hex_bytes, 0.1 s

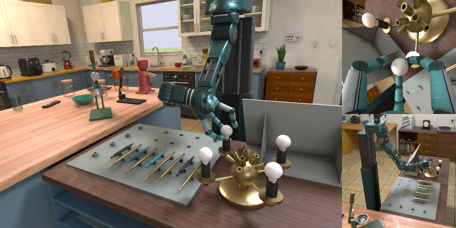R 176 307 720, 64 77 -8, -70 62 35, 53, tips 0 -34 152, 31 18 152, -30 17 152. Base. Camera 481, -2 31 95, 100 6 0

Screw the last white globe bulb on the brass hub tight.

800800800800800800A43800800800800800800800800800800800800
